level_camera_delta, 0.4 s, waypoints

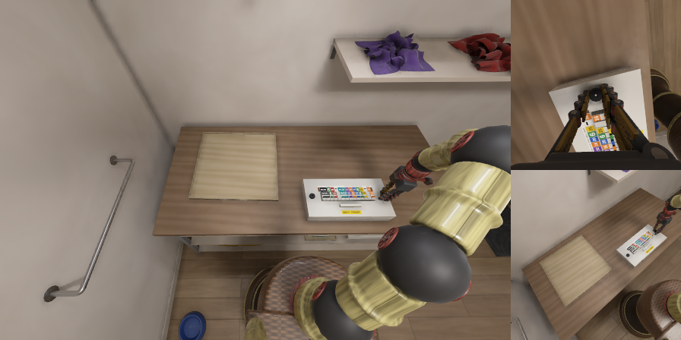R 614 855 412, 0 100 0, -21 0 -98, 25. Base. Camera 1759, 0 84 54, 100 0 0

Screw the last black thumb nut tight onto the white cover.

R502502496500616500489 B500500500
